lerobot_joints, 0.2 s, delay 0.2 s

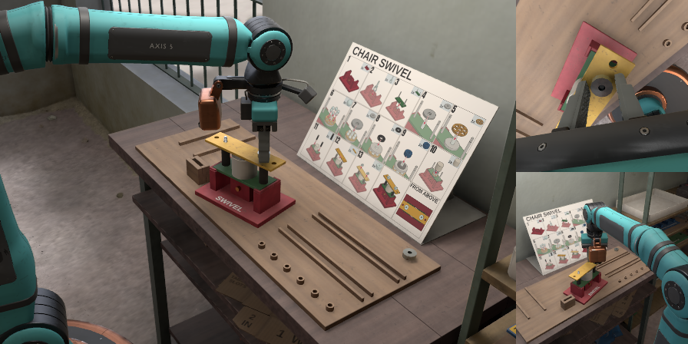R joints 23 -9 108 0 81 -162, 523 -196 151, 1 0 -100, -66 -75 -1, 33. Camera -212 -989 757, 57 63 -52, 74 -67 0
{"j1.pos": 23.2, "j2.pos": -9.2, "j3.pos": 107.9, "j4.pos": 0.4, "j5.pos": 80.9, "j6.pos": -161.8, "grip.pos": 30}

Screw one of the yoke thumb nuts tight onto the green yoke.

{"j1.pos": 23.1, "j2.pos": -9.1, "j3.pos": 107.8, "j4.pos": 0.3, "j5.pos": 81.0, "j6.pos": -162.5, "grip.pos": 17}
